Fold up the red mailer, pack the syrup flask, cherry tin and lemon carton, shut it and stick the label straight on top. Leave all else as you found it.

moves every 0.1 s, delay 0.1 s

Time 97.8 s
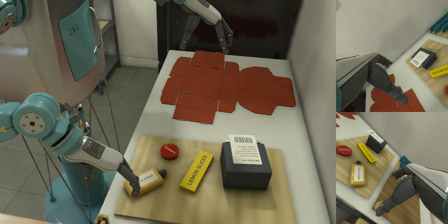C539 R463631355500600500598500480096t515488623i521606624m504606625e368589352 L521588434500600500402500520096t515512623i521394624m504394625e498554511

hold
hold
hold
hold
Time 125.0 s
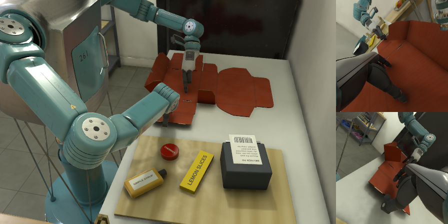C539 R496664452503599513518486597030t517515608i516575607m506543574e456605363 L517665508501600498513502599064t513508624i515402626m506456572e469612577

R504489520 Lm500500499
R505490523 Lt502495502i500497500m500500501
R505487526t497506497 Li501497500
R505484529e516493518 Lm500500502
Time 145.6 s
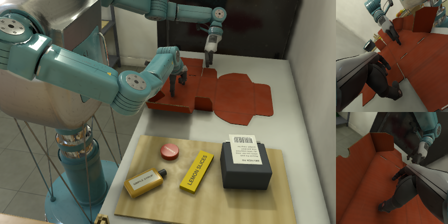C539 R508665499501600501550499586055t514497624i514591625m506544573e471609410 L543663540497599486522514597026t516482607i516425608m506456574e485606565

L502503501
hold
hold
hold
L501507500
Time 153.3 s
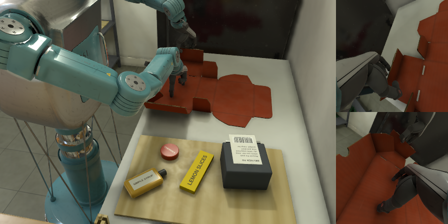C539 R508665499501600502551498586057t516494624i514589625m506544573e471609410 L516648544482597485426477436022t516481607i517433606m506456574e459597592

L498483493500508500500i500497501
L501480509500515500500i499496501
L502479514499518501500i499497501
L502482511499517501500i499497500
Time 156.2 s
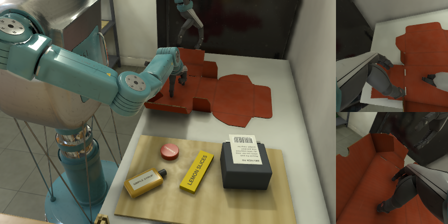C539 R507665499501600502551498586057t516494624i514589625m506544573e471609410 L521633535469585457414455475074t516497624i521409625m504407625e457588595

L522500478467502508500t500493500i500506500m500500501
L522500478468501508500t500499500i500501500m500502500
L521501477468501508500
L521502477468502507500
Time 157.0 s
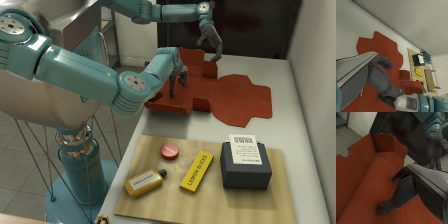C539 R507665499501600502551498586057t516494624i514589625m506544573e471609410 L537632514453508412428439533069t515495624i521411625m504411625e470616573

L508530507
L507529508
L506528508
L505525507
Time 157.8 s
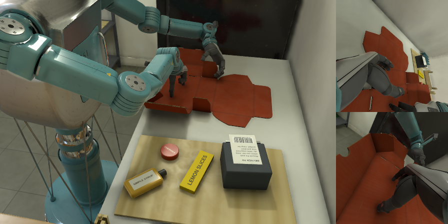C539 R508665499501600502551498586057t516494624i514589625m506544573e471609410 L542650517453502412429440537069t515495624i521411625m504411625e478618562

L496500502
L491499504
L490496504499500498500
L492493503498500497500
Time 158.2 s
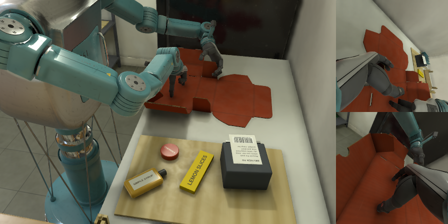C539 R508665499501600502551498586057t516494624i514589625m506544573e471609410 L539649518453502412428441537069t515495624i521411625m504410625e475619565

L491492502499500496500
L489491503499500496500m500502500
L486490503498500495500
L483490504498500495500m499504500e477500518
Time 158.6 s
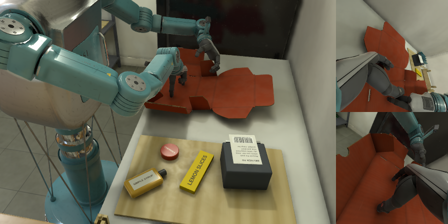C539 R508665499501600502551498586057t516494624i514589625m506544573e471609410 L535645519453504412424447538070t515495624i521411625m505409625e469621569

L479492504498500494500
L476494505498500493500m498505501
L474497505496499493500m498505501
L472499505494498493500m498505501
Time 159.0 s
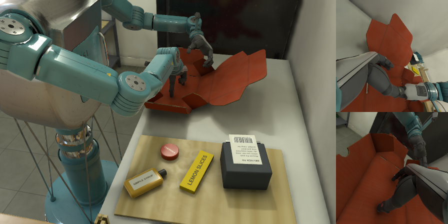C539 R507665499501600502551498586057t516494624i514589625m506544573e471609410 L526641520454507412419457539069t515495624i521411625m505410625e459621576

L470503506493497493500
L469507506492497494500m498504500
L470511506492498495500
L473513505493498497500
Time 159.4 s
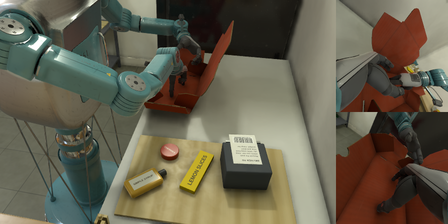C539 R507665499501600502551498586057t516494624i514589625m506544573e471609410 L516641522457504410413470540068t515495624i521411625m505412626e444624580

L483510503496499499500
Lm498500500
L500504501
L501504501499500502500m498499500
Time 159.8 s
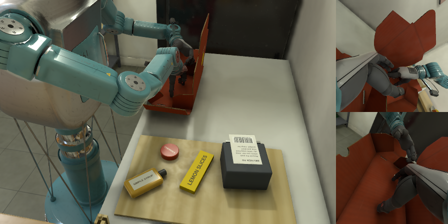C539 R507665499501600502551498586057t516495624i514589625m506544573e471609410 L508643523459501409411477540067t515495624i521411625m504414625e436627579

Lm498498500
hold
R500509497t499506501 L500504501
R500499497t499505501i501505500 L499504501500499501500
R498484497499495501500t499508500i501493500m500500501 L499504500m498499500
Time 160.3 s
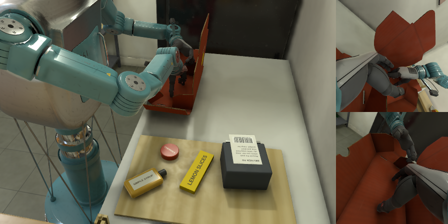C539 R507665499501600501551499586056t516496624i514590625m506544573e471609410 L508643523459500409411477540068t515495624i521411625m504413625e436627579

R492465496500487500500t499511500i500487500 L498504499499500501500
R485457495500481500500t500512500 L498504499499500501500t500499500i500501500
R480459495500478500500t500512500i500488500 L499504499499500501500
R472468498500476500500t500511500i500488500 L500504500499500501500m498501500
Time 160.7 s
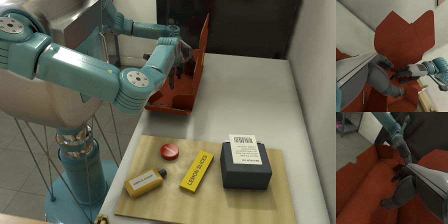C539 R504653497500600501536499593040t515507624i515581625m506544574e474603406 L508644523460500409410479539068t515495624i521412625m504412625e435627578

R462482501499475500500t500510500i500488500e504489495 L500504500500500500500
R456493503499476501500t500509500i500488500e502495499 L499504499
R454498504500476501500t500509500i501489500e500500502 L499504499499500501500
R453500505500476501500t500510500i500495500 L499504499499500501500t500499500i500501500m498501499
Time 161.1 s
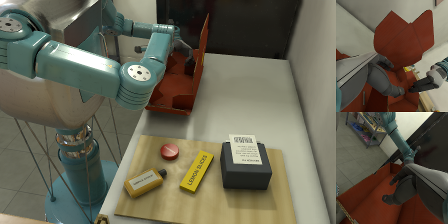C539 R489644497501600500501500600020t515520624i515567625m506544574e476598403 L508644523460501408410481539067t515494624i521412625m504412626e435628578

R452501505500476501500t500511500i500496500
R459508504500479501500t500505499i501493498 L499504499500500500500m498501500
R471521503500485500500t502517494i504479492m500500497
R484531502500492500500t500502500i500501500m500500501 L500504499499500501500
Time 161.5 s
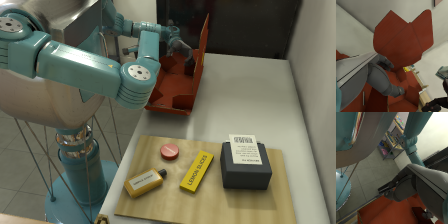C539 R469645499500600501468500595005t515531624i516559625m506544574e475600406 L507644523460501408410483540065t515494624i521413625m504413625e434628577

R494534501500497501500t500506498i500498499m500500499e489524503
R504527499500500501500t500507498i500497499m500500497e488523500
R513515496500504500500t499498502i499506502m500500501e493512497
R519504495500508500500t500503500i500499500m500500501e498502494
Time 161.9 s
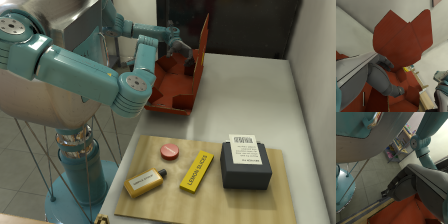C539 R466657500500600501461499592000t516539622i517552623m506544572e471609407 L507644523460501408410484540065t515494624i521413625m504414625e435629577

R519499496500511500500t500495502i499507502m500500503 Lm499499500
R518498496500513500500t499496501
R516497496500512500500t499493502
R512498497500508500500
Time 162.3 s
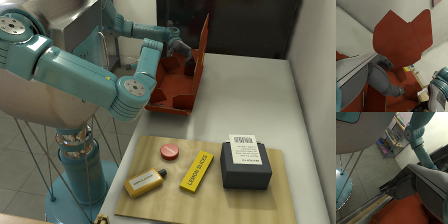C539 R472658498500600501472499596000t516538623i516556624m506544574e471610404 L507644523460501408410484540065t515494624i521413625m504413625e435629577

R506499499500504500500t499496501
hold
Rt499499500
hold
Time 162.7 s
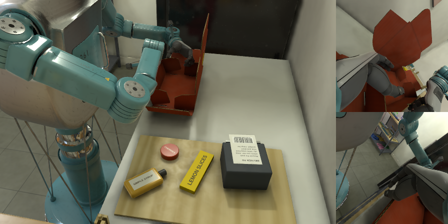C539 R476657497500600500483499598005t515532625i516559625m506544575e471609403 L507644523460501408410484540066t515493624i521413625m504413625e435629577

Rt499501500 L499505500500499498500t500502500i500498500m498498500
L497508499501498491500m498497500
Rt499501500 L497510498501498488500t500499500i500501500m499501500
Rt500502499 L499510499501499488500
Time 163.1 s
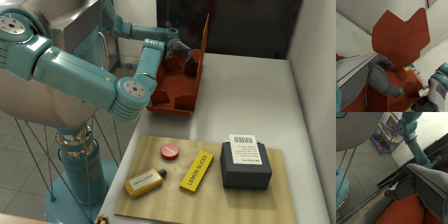C539 R476657497500600501483499598004t515532625i516559625m506544575e471609403 L507646522461504408408490538068t515495624i521412625m504412625e433630576

L501509499502500491500t500494500i500505500m500505500
L503508499502501494500t500494500i500506500m500505500
L503507500501501496500t499490500i500510500m500509500
L503506500501500498500t498498500i500504500m499505500
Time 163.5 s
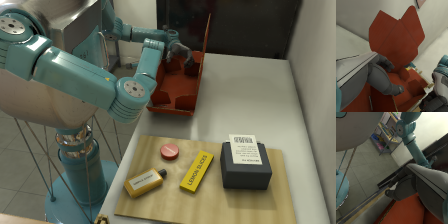C539 R476657497500600501482499598002t515534624i516559625m506544575e471609403 L507648522463513408408504538059t517490624i521416625m505416625e433632573

L503507500501500498500t498487499i500508499m499505499
L503507500501501497500t499473494i499517497m499509498
L502508499500502497500t501464489i499523495m499512497
L503508499499503497500t501470489i499521494m499513497
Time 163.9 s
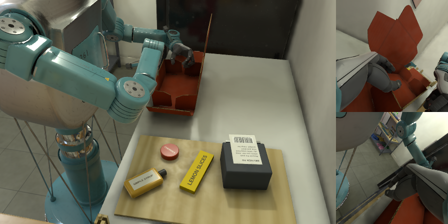C539 R476657497500600501482499598002t515534624i516559625m506544575e471609403 L508649522463517409408509539034t518475623i521428624m505424624e435632572

L503507500499503498500t501481493i500515496m499512498
Li500510497m499510498
L500505499t500490497i500512497m499508499
Lt500489495i499514495m499507499
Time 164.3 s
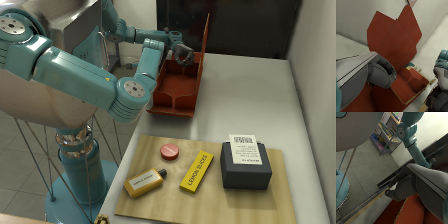C539 R476657497500600501482499598002t515534624i516559625m506544575e471609403 L509650522461518410410514542000t519451616i521443622m505439622e438633571

Lt500488494i499515494m499506499
Lt500488495i499516494m499506500
Lt500492498i500513496m500503501
Lt500495499i501512496
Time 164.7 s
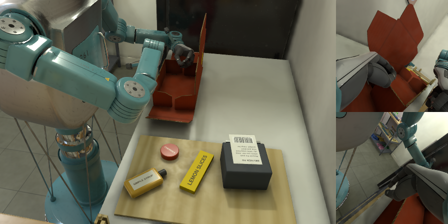C539 R476657497500600501482499598002t515534624i516559625m506544575e471609403 L509650522461518410410514542000t517450617i519443623m505445621e438633571

Lt500498500i501509497m500501501
R499500500 Lt499503502i501506499m499499501
R490496499 L499504500t499507503i500502499m499497501
R481490495 Lt498508503i500501500m499497501
R481484482 Lt498508503i500499500
